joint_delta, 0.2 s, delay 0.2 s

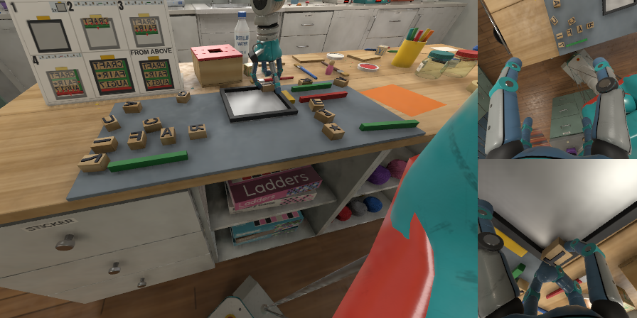R joints 71 63 -97 58 -78 64 -143, 517 -521 40, -4 -9 -99, 88 -48 1, 68, tips 0 -98 105, 23 0 124, 0 -17 79, -26 0 127. L joints 131 24 -87 34 -56 115 -47, 488 63 540, -1 0 -100, 0 -100 0, 126, tips 0 73 123, 73 0 123, 0 -73 123, -73 0 123. Torso joints 439. Base. Head -42 45. Camera 137 -54 274, 53 -47 -71, -67 -74 0

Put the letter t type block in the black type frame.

R500500499500499500500501t500501500i512500500m500500500r487500500 B500500500
